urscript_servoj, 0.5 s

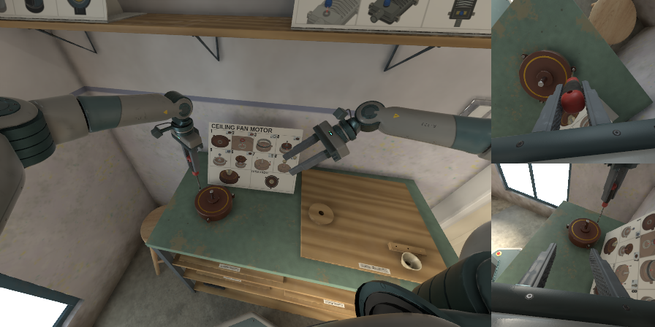R joints 86 80 -95 114 -48 51 -66, 511 -298 1150, 13 77 -62, 99 -17 0, 60. L joints 95 10 -109 73 -80 75 -2, 692 18 1059, 0 1 -100, 89 46 0, 33. Torso joints 859. Base. Camera 135 -27 1587, 68 -21 -70, -29 -96 0
servoj([1.4924, 1.3903, -1.6544, 1.9815, -0.8402, 0.8920, -1.1554]) # right
rq_move(135) # right
servoj([1.6644, 0.1797, -1.9020, 1.2695, -1.3909, 1.3023, -0.0368]) # left
rq_move(190) # left
set_torso([0.859])
set_base([0.000, 0.000, 0.0000])

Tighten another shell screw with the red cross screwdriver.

servoj([1.4932, 1.3905, -1.6538, 1.9814, -0.8396, 0.8931, -1.1548]) # right
servoj([1.7046, 0.1643, -1.9783, 1.2728, -1.3250, 1.2518, 1.1173]) # left
rq_move(210) # left
set_base([0.000, 0.000, 0.0001])
